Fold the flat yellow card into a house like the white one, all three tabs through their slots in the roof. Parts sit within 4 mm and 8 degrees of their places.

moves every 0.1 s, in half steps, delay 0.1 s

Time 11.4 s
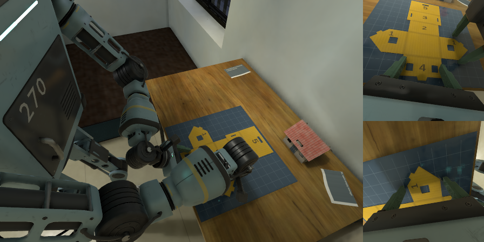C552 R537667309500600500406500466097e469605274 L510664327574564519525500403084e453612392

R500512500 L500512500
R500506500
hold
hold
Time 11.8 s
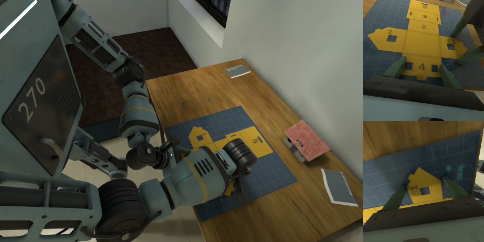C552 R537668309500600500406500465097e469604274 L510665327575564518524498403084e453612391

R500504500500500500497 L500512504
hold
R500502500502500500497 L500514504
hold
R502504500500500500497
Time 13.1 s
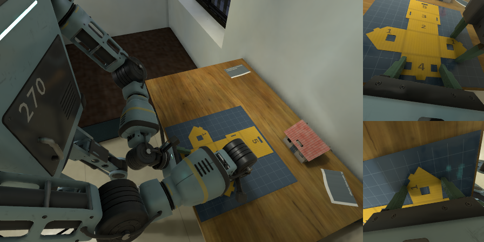C552 R537668309500600500406500465086e469605274 L510665327576563517524497403084e453612391

R500488500
R500484502
R498480504500500500496
R498476508500500500508
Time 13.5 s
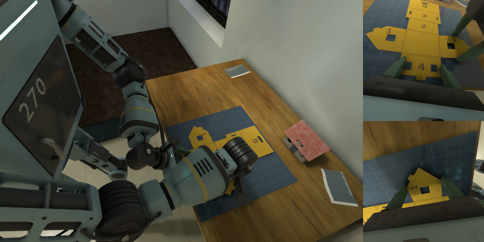C552 R536665309500600500406500465086e468605274 L510665327576563517524497403084e453612391

R496472514
R493470520
R491472526
R489476532
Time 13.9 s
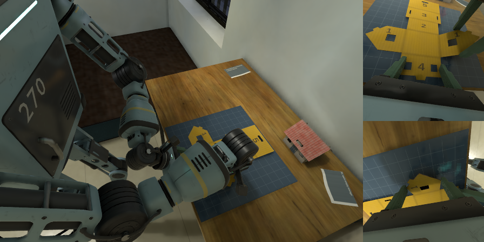C552 R535659312500600500406500466087e468605274 L510665327576563517525497403085e453612391

R487482538
R485488543
R486496545
R483504543504500502500
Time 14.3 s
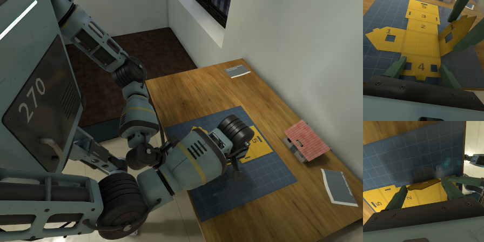C552 R533655320500600500406500466087e468604278 L510665327576563517525497403084e453612391

R483510543508500504500
R485518539510500506500
R487524534510502504500
R489530528508502504500
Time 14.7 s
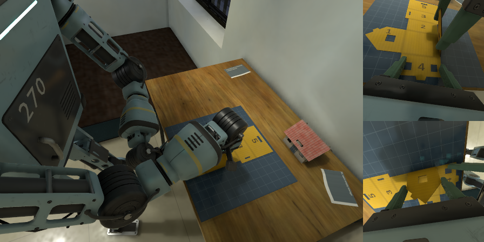C552 R529657329498600506406500465087e467605283 L510665327576563517524497403084e453612391

R491534524508502504500
R493534518508502504500
R494534514506502502500
R496530508504500504500
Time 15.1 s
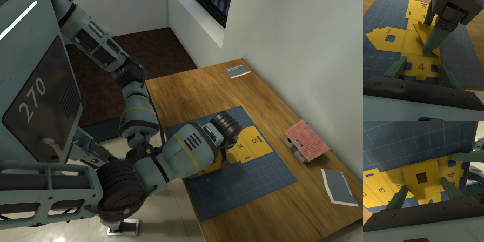C552 R527662334496599512406501466087e466605285 L510665327576563517524497403084e453612391

R498526504
R500520500
R500514498
R502508498
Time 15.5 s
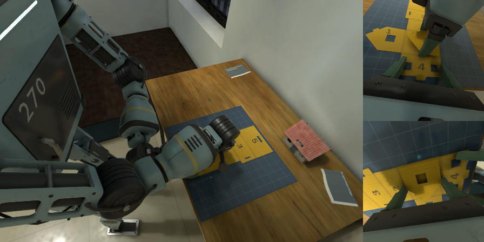C552 R527667335496599514406500465086e465605286 L510665327576563517524497403084e453612391

hold
hold
hold
L498512506
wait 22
R502502498
R502496496
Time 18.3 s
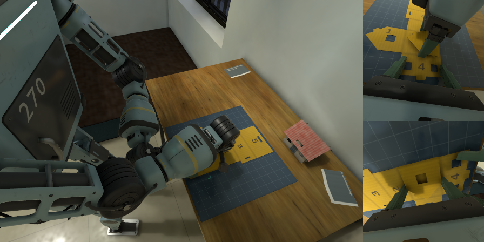C552 R527667335495599513406500466086e465605286 L510665327576563517524497403084e453612391

R502486494498500500500
R506474488496500498500
R507468482494500498500
R511466474490500496500
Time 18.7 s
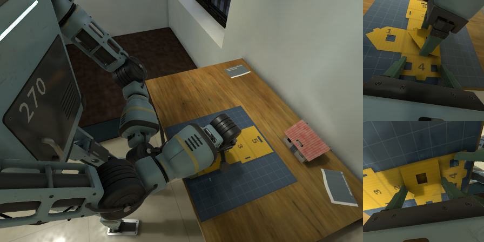C552 R527663334496599512406500465087e466605285 L510665327576563517524497403084e453612391

R513466466488500496500
R515474463490500496500
R515482465492502496500
R513488472492502496500
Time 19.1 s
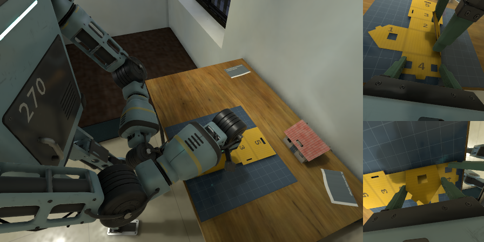C552 R530657327498600504406499465087e467604281 L510665326576563517524497403084e453612391

R511494482496500496518
R508496492498500498500
hold
hold
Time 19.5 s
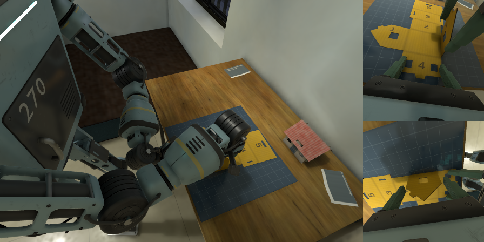C552 R531655323499600501406500465105e468604280 L510665326576563517524497403084e453612391

hold
hold
hold
hold
R505496482500504500500 L493494520
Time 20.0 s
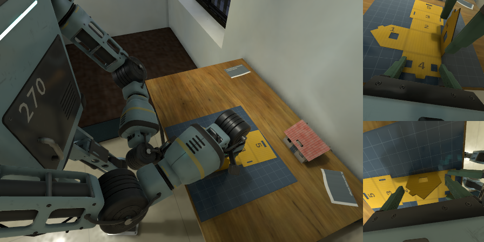C552 R531655323499600501406500465105e468604280 L510665326576563517524497403084e453612391

R509488462500506498497 L487476532502496506500
R500478446502500492500 L493460540486486508500
R484476443504492486497e464536443 L498464544468474513503
R458482455505478480500 L502482544459460517500
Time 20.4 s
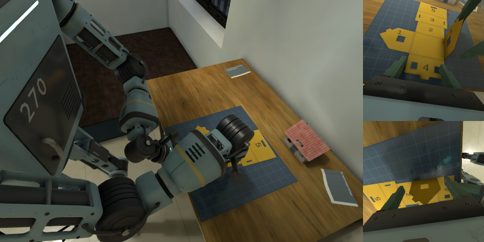C552 R532652314504600502406504466098e464609271 L508659334571568518531492405086e452612401

R439484472507464472497 L507496538453452522500
R433490484507454466500 L513502538451444524500
R438494494503446462497 L515502539451438526505
R450502508495438460500 L516504543453432528500
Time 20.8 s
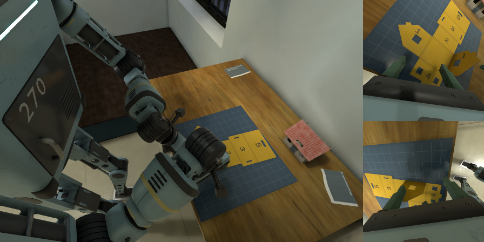C552 R519648309525596511423526442092e448618253 L510658342552585514567470432092e448614405

R469510521489434458497 L514504546459428529500
R481516529482434457500 L514502544465426531500
R485516531478436455497e483496461 L516502543469424533504
R485516531474438455500e487496466 L515504541475426533500
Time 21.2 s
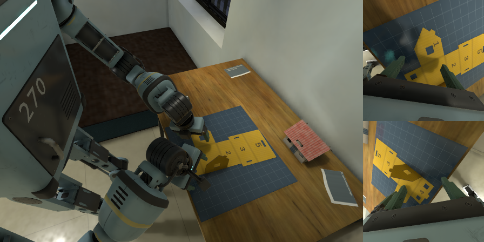C552 R512650313547586519471536411086e442618241 L514658352524597507596477487097e447615402

R485518531470440453497e491494470 L513508540481430533500
R487518532468444453500 L509512528489448524500
R487518532468450453500 L504518514496472512500
R493526532475462463500 L500518506500490504500
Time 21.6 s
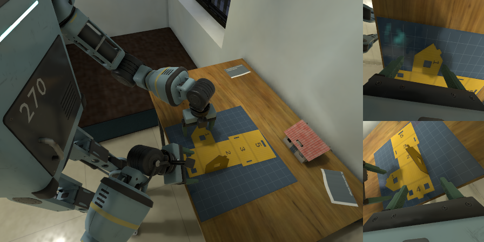C552 R509654320565571526522515404083e441617236 L517660359501600500595499532096e450614398

R503534536483478479500
R511534534492492490500 L500502500500500500500
R511528526
R506520514
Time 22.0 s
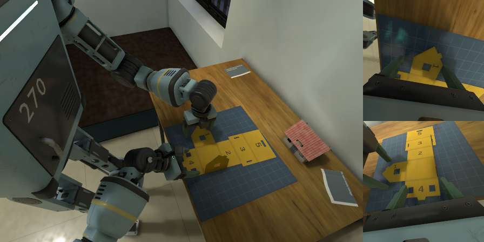C552 R510660327571564528537499407083e442618242 L517662360500600500594500535096e449614398

L500500500
R500502500
hold
hold
R500500500
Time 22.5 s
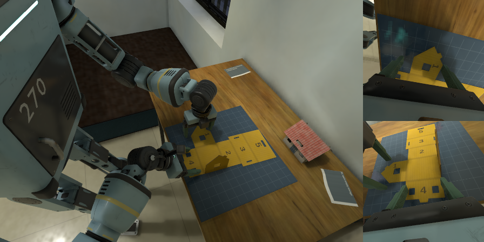C552 R511662329571564528537500407083e442619243 L517662360500600500594500535096e450614398

R498498506 L506500502500504500500
R496498510 L514500504500508500500
R496498508 L518500505500510500500
R498500502 L516500505500508500500
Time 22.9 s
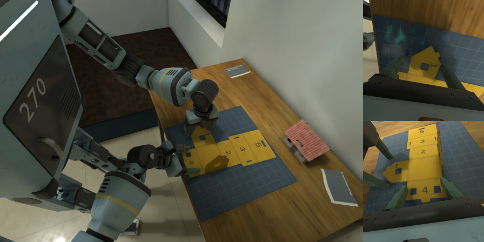C552 R510662330571564528537500407083e442619244 L519662360500600500595500530096e452613398

L508500504500506500500
L502500500500502500500
hold
hold
hold
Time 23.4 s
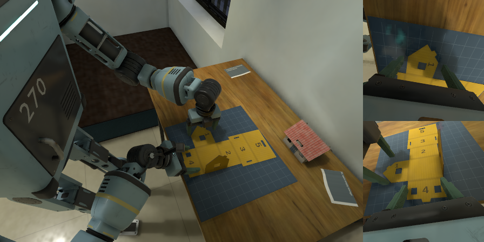C552 R510662330571564528537500407083e442619244 L520662361500600500596500528096e452612398

R500510500 L500510500
R500518500 L500520500
R498520500 L500524498
R500516500 L500520500
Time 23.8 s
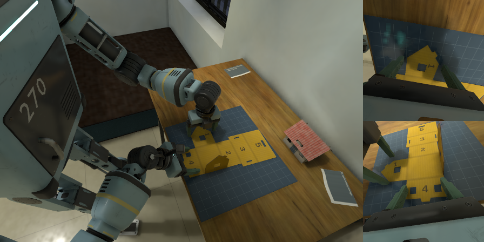C552 R510665330571564528537500407083e442619244 L520665361500600500596500528096e452612397

R500514500 L500516500
R500512500 L500512500
L500506500
R498510498
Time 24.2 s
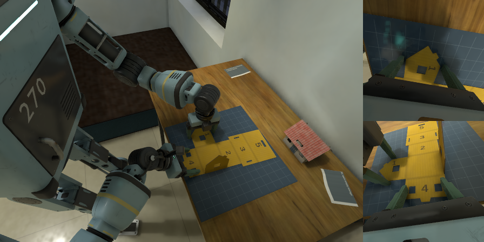C552 R510666330572564529537500407083e441620245 L521667360500600500596500528096e452613397

hold
hold
R498512498 L500502502500500500497
hold
R498514496 L500502500500500500497
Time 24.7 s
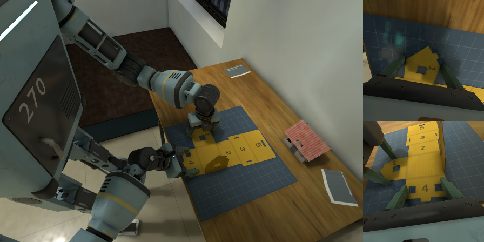C552 R510666331572563529537500407084e441620245 L520667360500600500596500528093e452613397

hold
L500502500500500500497
hold
L500502502502500500497
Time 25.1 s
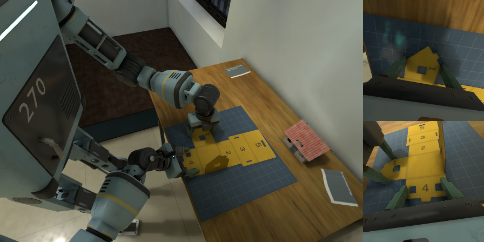C552 R510666331572563529537501407083e441620245 L520667360500600499596500528087e452613397

hold
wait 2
L500500500
L500496500
L500490500500500500500
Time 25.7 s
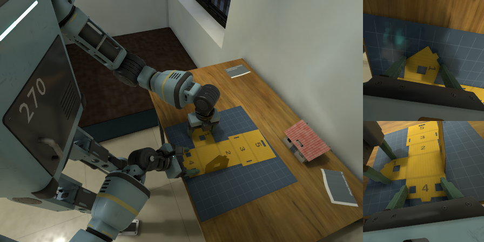C552 R510666331572563529537501407083e441620245 L520667360500600500596500528086e452613397

L502486500
L502482496
L504478494
L506474488
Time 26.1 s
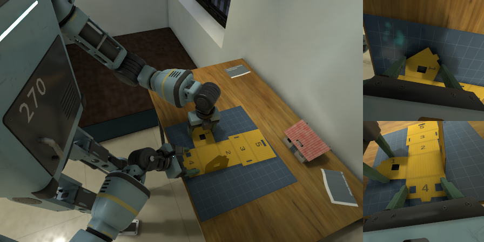C552 R510666331572563529537501407083e441620245 L520664360500600500596500528086e453612397

L507470482
L509468474
L511472470
L513478464
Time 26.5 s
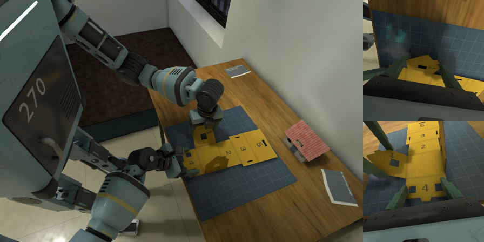C552 R510666330572563529537501407083e441620245 L521658357500600500596500528087e454611395

L513484460
L514490455
L514498455498500498500
L512506456494500498500
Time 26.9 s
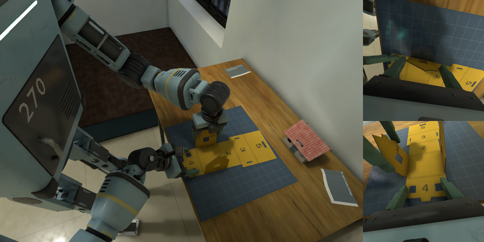C552 R510666330572563529537501407083e441620245 L524654347500600500596500528087e459607388

L513514458490500498500
L513520462490500496500
L511526466490500496500
L509530472490500496500
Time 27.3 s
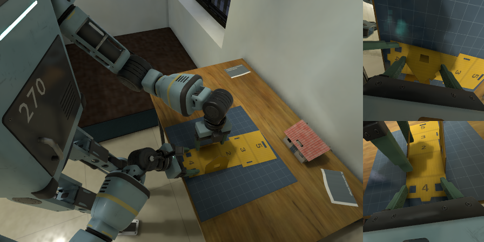C552 R510666330572563529537501407083e441620245 L527657338502600493596500528087e460606383

L509534478492502498500
L507534484492502498500
L506532490494500498500
L504528496
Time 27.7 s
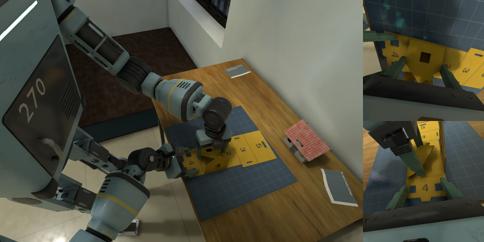C552 R510666330572563529537501407083e441620245 L528663334504599487596499528087e459606380

L502524500
L502518502
L502512504
hold
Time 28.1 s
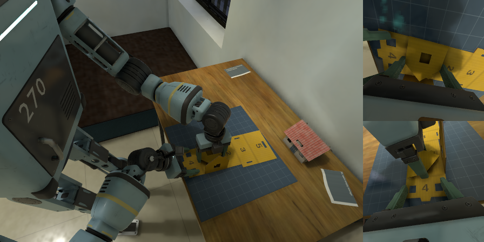C552 R510666330572563529537501407083e441620245 L528666333505599487596499528086e459606379

hold
hold
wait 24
L500496506
L500488508
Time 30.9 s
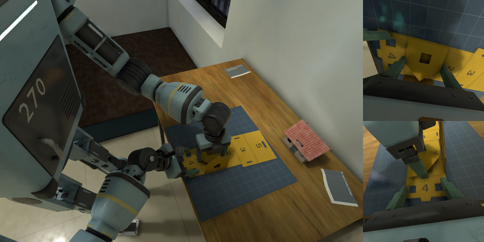C552 R510666330572563529537501407083e441620245 L528665333505599487596499528086e459606380

L498476514502500502500
L497468520506500502500
L495464528510500504500
L493466534512498504500
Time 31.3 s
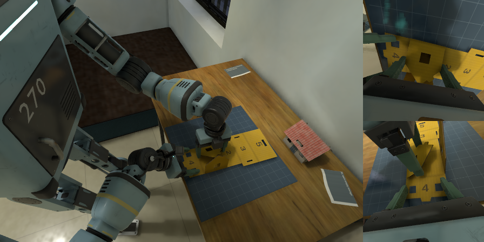C552 R510666331572563529537501407083e441620245 L527659337502600490596500527087e459606382

L493472538512498502500
L493480536510498502500
L495488530508498502500
L497492522506498502517
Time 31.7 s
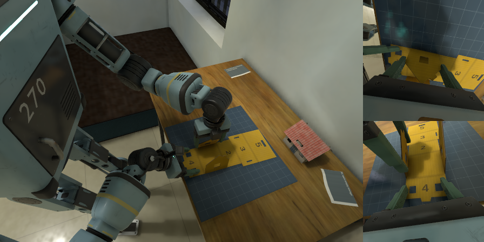C552 R510666331572563529537501407083e441620245 L525655344501600497596500527087e459607386

L498496512
hold
hold
hold
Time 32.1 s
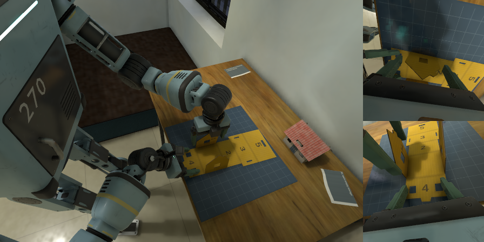C552 R510666331572563529537501407083e441620245 L525654346501600499596500528104e459607387

hold
hold
hold
R498508494498504502497 L495494520498500500500
R498504492498504498490 L487488542496498498493
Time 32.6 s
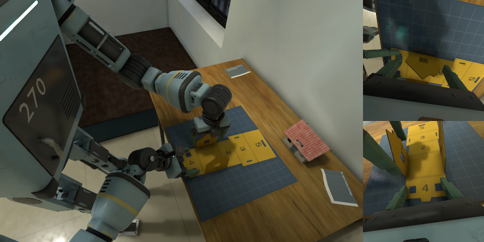C552 R510666330572563529537501407080e441620245 L524654347501600498596500528104e459608388

R496494492500506496500 L482484561494490496500
R496482492502508492491 L480480567492478496477
R502470490504510488500 L486482555488456494500
R504468488504510486491 L495488536486434494466
